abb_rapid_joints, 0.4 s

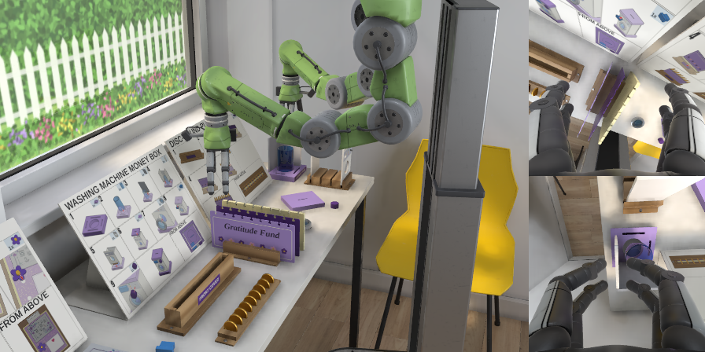R joints 51 -9 61 58 56 -143 -69, 352 -529 167, 0 1 -100, 28 96 1, 27, tips 18 -21 146, 18 21 146, -18 21 147, -18 -22 147. L joints -19 -11 68 56 119 150 -123, 484 61 201, 0 0 -100, 18 -98 0, 126, tips 18 74 147, 18 -74 147, -18 -74 147, -18 74 147. Torso joints 784. Base. Camera 157 1512 812, 13 -92 -38, -99 -13 -1
T_ROB_R: MoveAbsJ [51.1,-8.7,60.9,57.7,56.5,-142.6,-69.0], vmax, fine, tool0;
T_ROB_R: g_MoveTo 26.6;
T_ROB_R: Set_thumb [18.1,-21.3,146.4];
T_ROB_R: Set_index [18.4,21.3,146.3];
T_ROB_R: Set_middle [-18.4,21.1,146.5];
T_ROB_R: Set_ring [-18.4,-21.8,146.7];
T_ROB_L: MoveAbsJ [-18.6,-10.7,68.2,55.9,118.7,149.6,-122.6], vmax, fine, tool0;
T_ROB_L: g_MoveTo 126.1;
T_ROB_L: Set_thumb [18.4,74.0,146.6];
T_ROB_L: Set_index [18.4,-74.0,146.5];
T_ROB_L: Set_middle [-18.4,-74.1,146.5];
T_ROB_L: Set_ring [-18.4,74.1,146.5];
Set_torso [784.4];
Set_base [0.0,0.0,0.0];

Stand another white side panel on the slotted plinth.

T_ROB_R: MoveAbsJ [51.7,-18.1,66.9,62.2,57.9,-144.4,-48.6], vmax, fine, tool0;
T_ROB_R: g_MoveTo 27.2;
T_ROB_R: Set_thumb [18.1,-21.0,145.9];
T_ROB_R: Set_index [18.4,21.7,146.4];
T_ROB_R: Set_middle [-18.4,21.9,146.7];
T_ROB_R: Set_ring [-18.4,-21.6,146.1];
T_ROB_L: MoveAbsJ [-18.6,-10.7,67.8,56.2,119.0,149.2,-122.3], vmax, fine, tool0;
Set_torso [786.5];
Set_base [-0.1,0.1,0.0];
